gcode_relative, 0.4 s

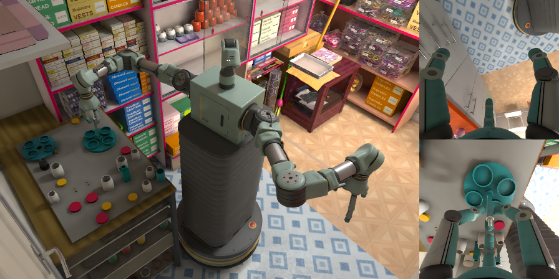R 364 -547 158, 0 0 -100, -85 52 0, 21, tips 0 -18 147, 16 9 147, -16 9 147. L 50 607 244, 0 0 -100, 0 -100 0, 142, tips 0 82 147, 71 -41 147, -71 -41 147. Base. Camera 949 682 1270, -55 -45 -70, -66 76 3

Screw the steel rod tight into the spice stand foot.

T1 G91 G1 X-0.7 Y0.9 Z0.3 A-0.2 B0.1 C44.7 S20.4
